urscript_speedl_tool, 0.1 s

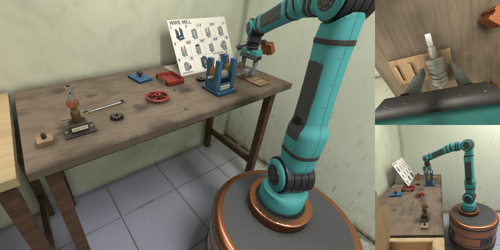R 352 415 1187, 0 100 0, -58 0 81, 64. Base. Camera 1257, 2 55 83, 100 -4 0

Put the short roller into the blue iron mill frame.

speedl(in_tool([0.000, 0.000, 0.000, 0.00, 0.00, 0.00]), a=5)
rq_move(107)
set_base([0.000, 0.000, 0.00])
